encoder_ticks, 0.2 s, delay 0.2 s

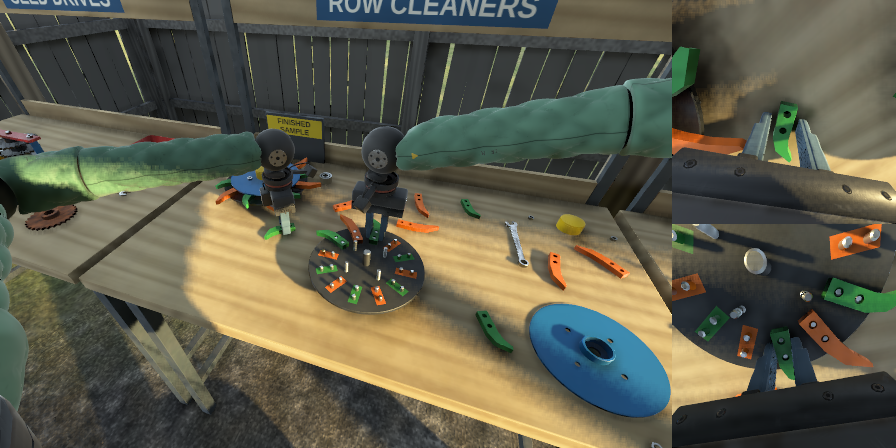R joints 105 16 -110 104 -80 71 84, 688 113 50, 0 0 -100, 0 100 0, 19. L joints 79 64 -84 116 84 -88 -1, 683 349 19, 0 0 -100, -80 -60 0, 32. Torso joints 596. Base. Camera 145 32 517, 74 24 -63, 31 -95 0
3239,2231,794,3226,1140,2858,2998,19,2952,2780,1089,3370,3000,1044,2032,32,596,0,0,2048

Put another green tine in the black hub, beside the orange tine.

3239,2231,794,3227,1138,2858,3000,0,2948,2780,1088,3370,2995,1049,2033,32,596,0,0,2048
